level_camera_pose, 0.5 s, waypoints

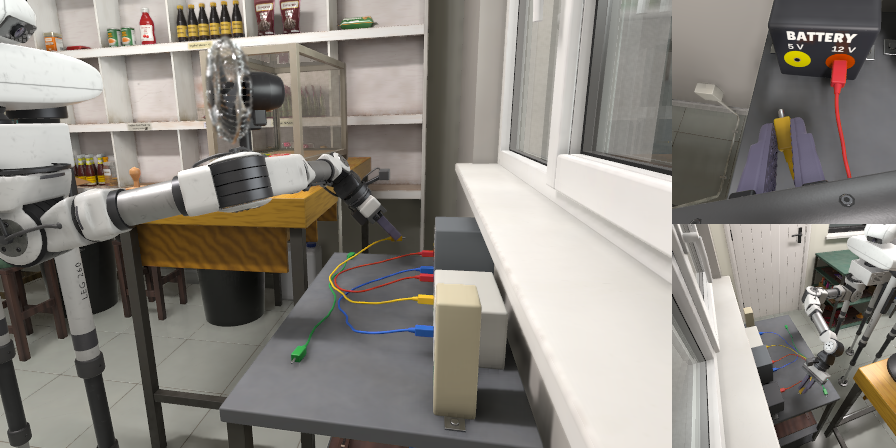R 138 279 1044, 66 74 7, 13 -2 -99, 14. Base. Camera 1095, -1 23 97, 100 3 0
R535570511566574507513498401014 B500500500

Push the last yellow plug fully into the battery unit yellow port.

R548574510566574486480498402000
